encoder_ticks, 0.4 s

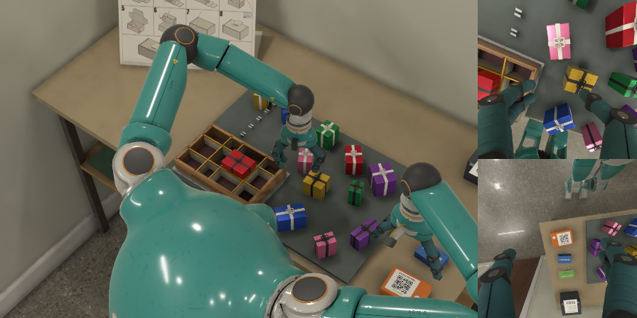R joints 91 88 -60 133 113 -93 -22, 301 -251 279, 0 0 -100, 0 100 0, 126, tips 0 -75 146, 12 74 147, -12 74 147. L joints 102 56 -103 106 -81 64 2, 434 159 107, -1 0 -100, 44 -90 0, 67, tips 0 43 146, 12 -41 147, -12 -41 147. Torso joints 487. Base. Camera -485 -653 1620, 42 48 -77, 70 -72 -6
3081,3054,1365,3565,3334,989,1795,126,0,-75,146,12,74,147,-12,74,147,3204,2686,879,3249,1122,2777,2067,67,0,43,146,12,-41,147,-12,-41,147,487,0,0,2048

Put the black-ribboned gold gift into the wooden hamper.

3082,3054,1366,3566,3335,989,1796,126,0,-75,146,12,74,147,-12,74,147,3191,2595,897,3162,1123,2784,1924,68,0,43,145,12,-41,147,-12,-42,147,487,0,0,2048
